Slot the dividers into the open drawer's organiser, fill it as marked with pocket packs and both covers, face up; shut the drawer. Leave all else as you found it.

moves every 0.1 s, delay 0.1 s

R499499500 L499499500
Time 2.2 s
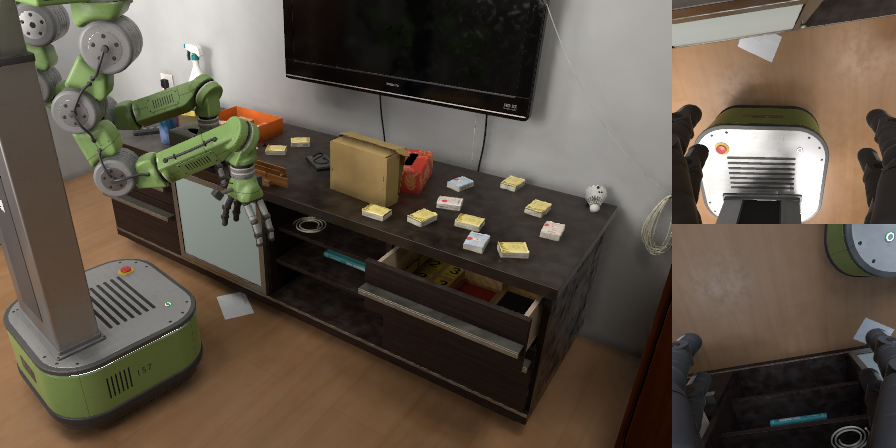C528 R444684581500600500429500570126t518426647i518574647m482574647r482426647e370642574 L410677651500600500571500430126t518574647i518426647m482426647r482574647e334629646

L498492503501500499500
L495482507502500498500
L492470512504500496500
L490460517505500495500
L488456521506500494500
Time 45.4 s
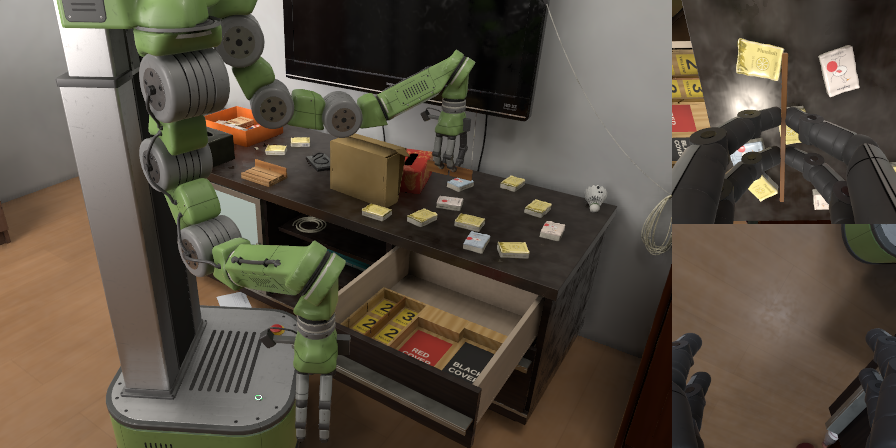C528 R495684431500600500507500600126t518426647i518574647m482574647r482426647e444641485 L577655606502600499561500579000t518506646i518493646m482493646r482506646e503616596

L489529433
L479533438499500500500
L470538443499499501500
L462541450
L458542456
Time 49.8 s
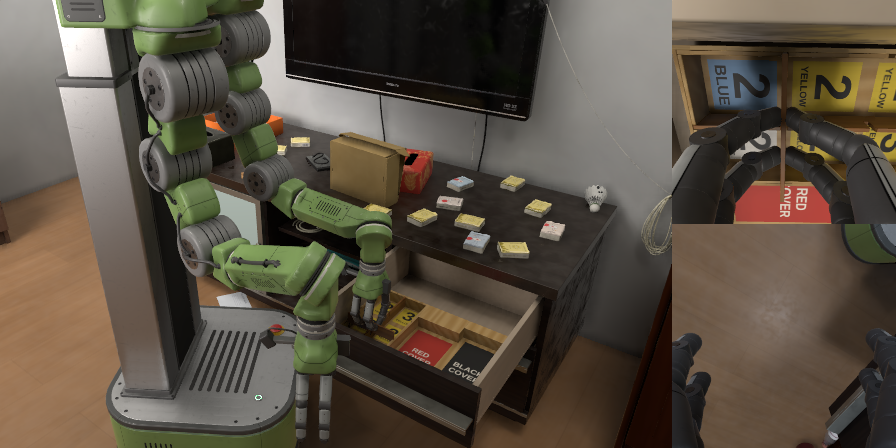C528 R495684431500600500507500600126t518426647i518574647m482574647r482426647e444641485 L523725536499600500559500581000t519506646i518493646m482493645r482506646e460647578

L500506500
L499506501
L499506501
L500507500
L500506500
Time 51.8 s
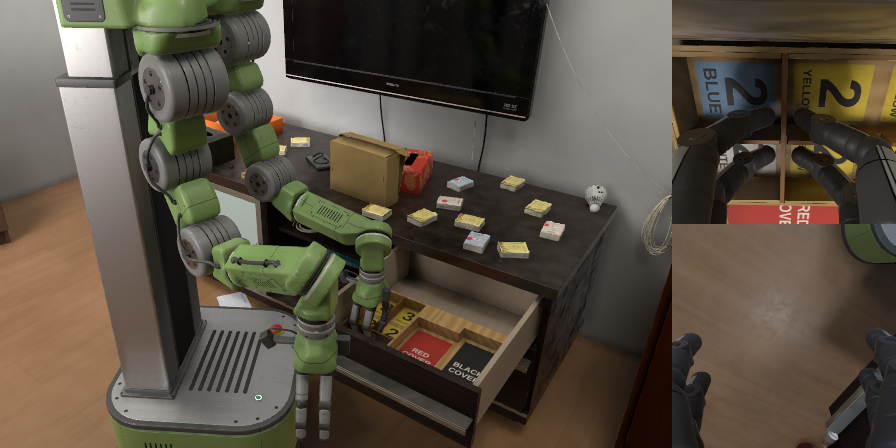C528 R495684431500600500507500600126t518426647i518574647m482574647r482426647e444641485 L523729536499600500559500581014t519515646i518485646m482485646r482515646e461647578

L500475500
L500471500
L499474500
L500485500
L500495500
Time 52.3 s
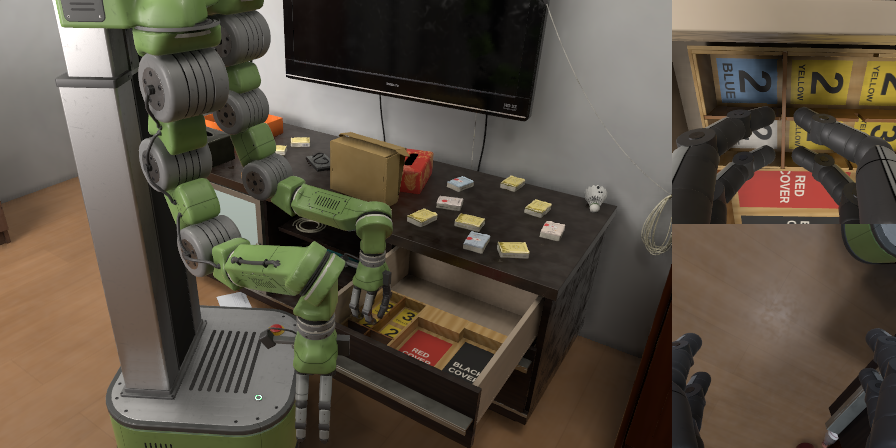C528 R495684431500600500507500600126t518426647i518574647m482574647r482426647e444641485 L523717536500600500559500581014t519515646i518485646m482485646r482515646e459647579

L500499500
hold
hold
hold
L500486500t500497500i500503500m500503500r500497500
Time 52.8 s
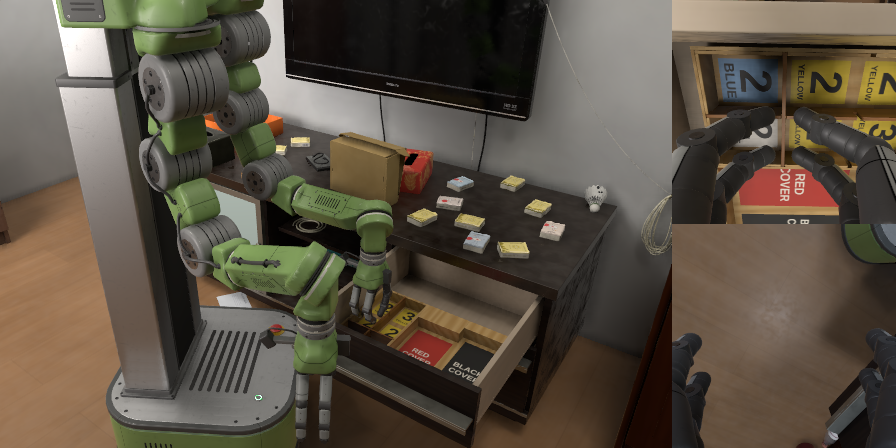C528 R495684431500600500507500600126t518426647i518574647m482574647r482426647e444641485 L523717536499600500559500581014t519515646i518485646m482485646r482515646e459647579

L500472501t500495498i500508497m500508497r500492497
L500458501t500499500i500501500m500501500r500499500
L501450504t500496499i500506498m500506498r500494498
L510448516500501500500t500488495i500517492m500516492r500483492
L519453530501503500500t500499500i500501500m500501500r500499500
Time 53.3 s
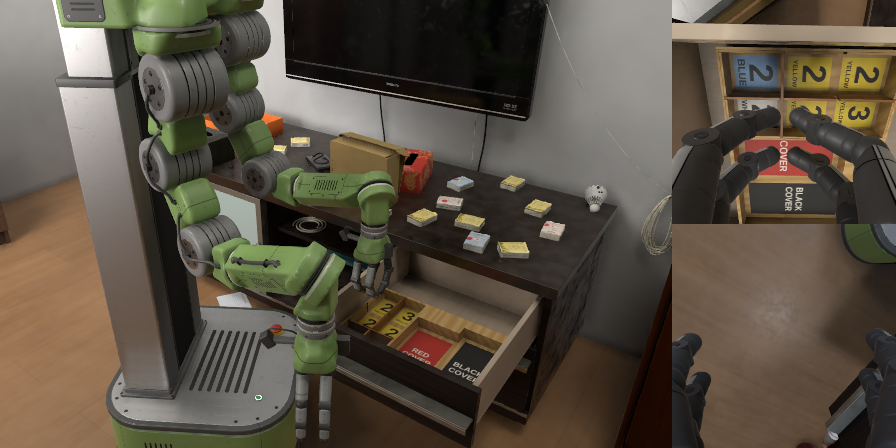C528 R495684431500600500507500600126t518426647i518574647m482574647r482426647e444641485 L525695539500600499560500580000t519507644i518494643m482494643r482506643e460644579

L526462541501504500500t500505502i500494503m500494503r500506503
L530471548501504501500
L532475552501505501500
L532475552501505500500
L532475552501505500500
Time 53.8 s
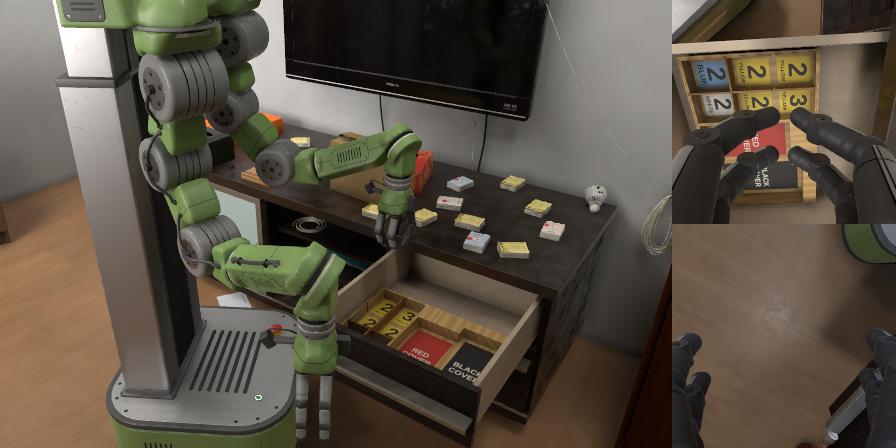C528 R495684431500600500507500600126t518426647i518574647m482574647r482426647e444641485 L541678563500600500566500575008t519512646i518489646m482488646r482512646e469637582

L532475552501505500500
L531475552501505500500
Re500501500 L530475553501505500500e527474515
L526475554501505499500
L521474556501505499500
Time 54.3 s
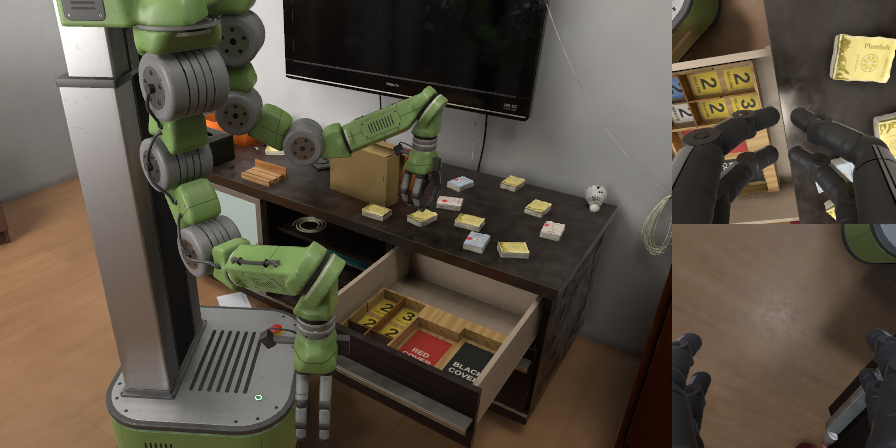C528 R495684431500600500507500600126t518426647i518574647m482574647r482426647e444641485 L559663594499600500573501568008t519512646i518488646m482488646r482512646e484624589

L515475558
L511475559
L506475559
L501475560500499499500
L496476560
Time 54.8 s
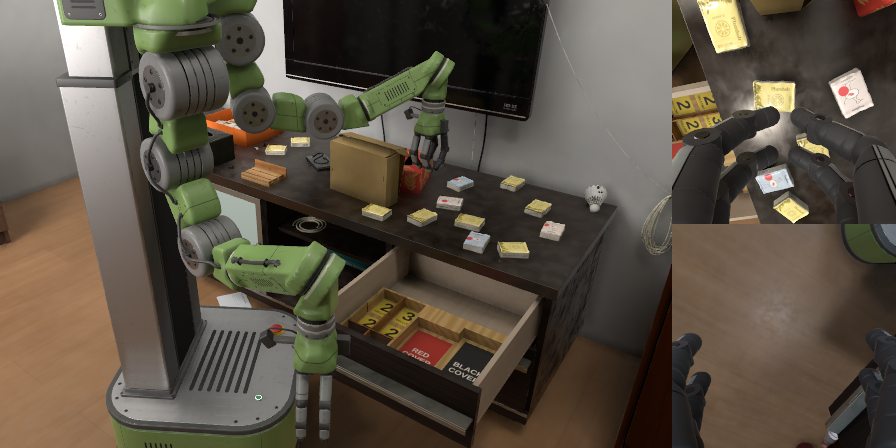C528 R495684431500600500507500600126t518426647i518574647m482574647r482426647e444641485 L563651623500600500574501567008t519512646i518488646m482488646r482512646e493612602

L493476560501499500500
L489478559501499500500
L485479558
L477481557501498500500
L469483554501497500500
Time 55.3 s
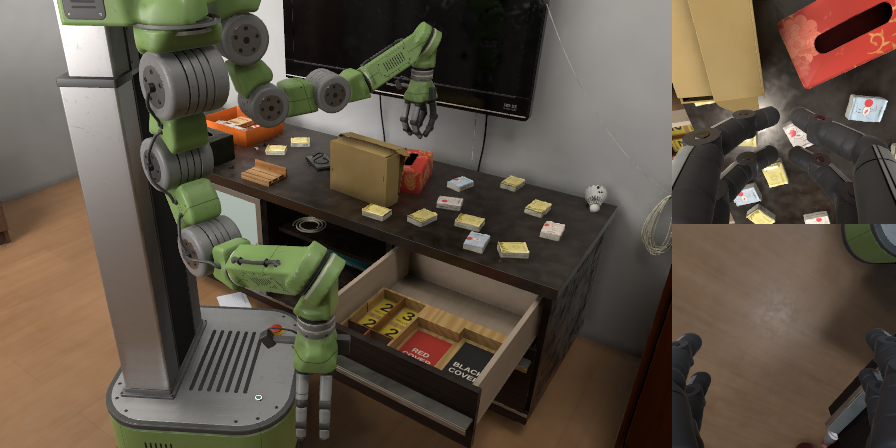C528 R495684431500600500507500600126t518426647i518574647m482574647r482426647e444641485 L556640656500600500573500569008t519512646i518488646m482488646r482512646e494601618

L461487549500495499500
L454491543500494499500
L448495538500494500500
L445497533500494500500
L444498530500494500500
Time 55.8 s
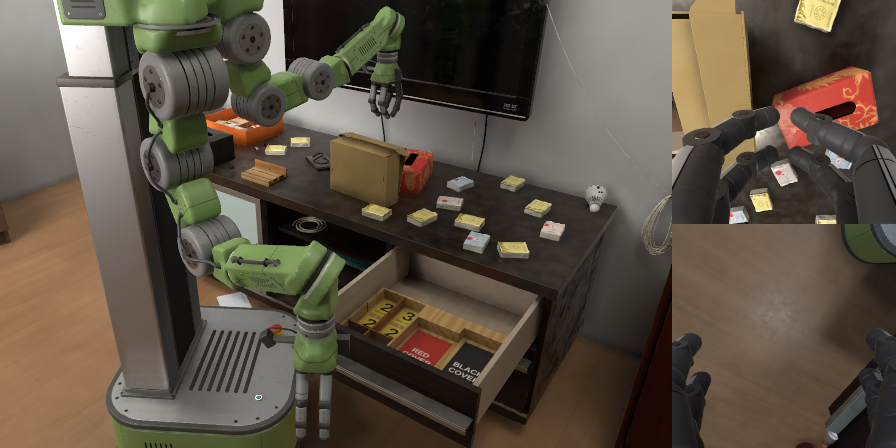C528 R495684431500600500507500600126t518426647i518574647m482574647r482426647e444641485 L531636679501600499565500576008t519512646i518488646m482488646r482512646e481599626

L443499530500494500500
L442502528500494501500
L441507524500494501500
L440512520500495501500
L440516516500497500500
